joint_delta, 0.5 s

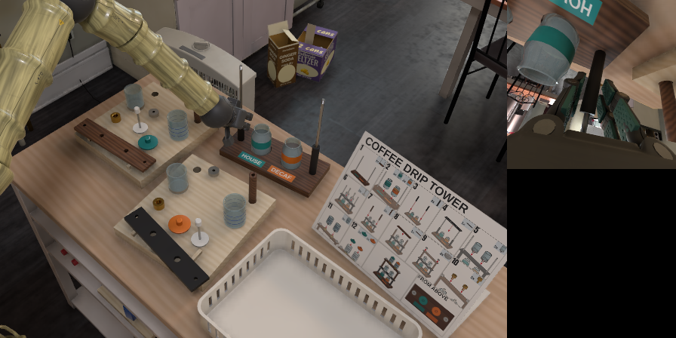R joints 110 -8 -28 94 141 -35 54, 910 -398 965, 70 -3 -72, 3 100 -1, 31. Torso joints 816. Base. Camera -210 -840 2089, 63 22 -75, 35 -94 2

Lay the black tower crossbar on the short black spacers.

R512497499518500494496505 B500500500
